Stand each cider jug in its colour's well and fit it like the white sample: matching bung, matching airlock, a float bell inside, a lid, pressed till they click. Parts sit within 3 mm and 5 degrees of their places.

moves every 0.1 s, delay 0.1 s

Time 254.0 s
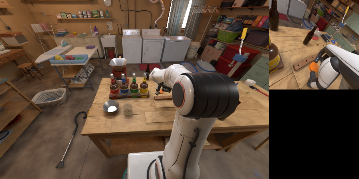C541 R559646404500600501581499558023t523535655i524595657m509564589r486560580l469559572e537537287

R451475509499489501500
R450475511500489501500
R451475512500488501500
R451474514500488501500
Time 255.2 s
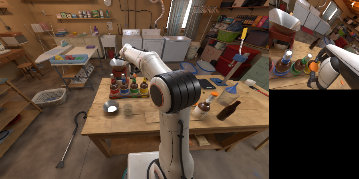C541 R495612425501600500541500591023t523535655i524595657m509564589r486561580l469559572e524542296

R456476522500488501500
R457481521500489502500
R461490520501490502500
R472507515501492501500
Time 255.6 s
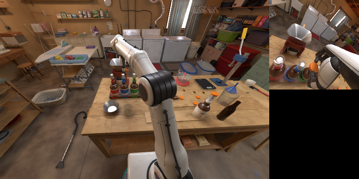C541 R476604435501600499526501597023t523535655i524595657m509564589r486561580l469559572e516550308

R483520509501494501500
R493521504
R499515501
R502508499
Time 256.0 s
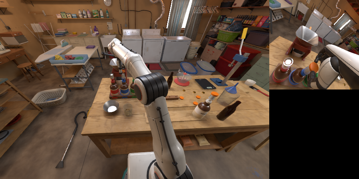C541 R471612437501600499521501598023t523535655i524595657m509564589r486561580l469559572e514552310

R502504499501500501500t502505499
hold
hold
hold
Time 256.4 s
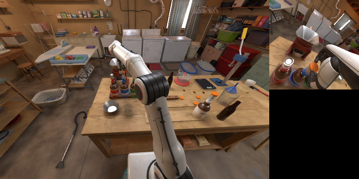C541 R471613438500600500521500598023t525535655i524595657m509564589r486561580l469559572e514552310

hold
R502499499
R503499499
hold
hold
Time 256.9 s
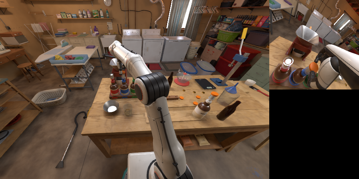C541 R472613438500600500521500598023t525535655i524595657m509564589r486561580l469559572e515552310

hold
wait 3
R501503499501500499500t500506498i501494497
R501507499501500498500i501493497
R501508499
